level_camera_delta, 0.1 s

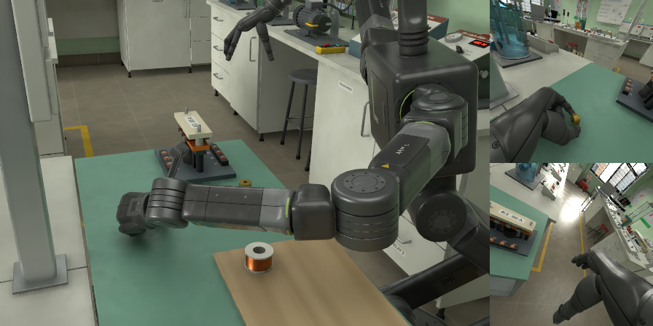R 20 337 1425, 0 100 0, -100 0 0, 96, tips 15 -12 123, 21 106 124, 4 106 125, -13 107 122, -28 104 102. L -172 538 895, 19 71 68, 96 0 -27, 12, tips 15 -28 124, 16 -65 125, 6 -44 72, -10 -40 63, -21 -39 57. Base. Camera 556, 1 42 91, 100 -2 0

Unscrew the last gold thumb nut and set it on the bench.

R500500500 L500500500500500500488t502487496i502511497m500500497r500500497l501500498 B500500500
